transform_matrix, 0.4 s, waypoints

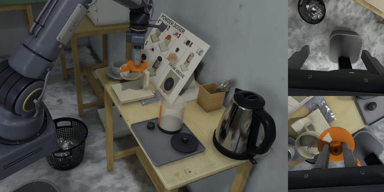R 555 -130 220, -1 0 -100, -73 -69 1, 26. L 414 165 338, 0 0 -100, 0 -100 0, 110. Base. Camera -142 -834 742, 60 56 -57, 71 -70 5
right matrix: 0.686 -0.727 -0.012 0.555 -0.727 -0.686 -0.004 -0.130 -0.005 0.012 -1.000 0.220; gripper: 0.026
left matrix: 1.000 0.000 -0.001 0.414 0.000 -1.000 0.001 0.165 -0.001 -0.001 -1.000 0.338; gripper: 0.110
base: 0.000 0.000 0.000

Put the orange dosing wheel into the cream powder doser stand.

right matrix: 0.446 -0.895 -0.010 0.598 -0.895 -0.446 -0.003 -0.044 -0.002 0.010 -1.000 0.198; gripper: 0.000
left matrix: 1.000 0.000 -0.001 0.414 0.000 -1.000 0.000 0.165 -0.001 0.000 -1.000 0.338
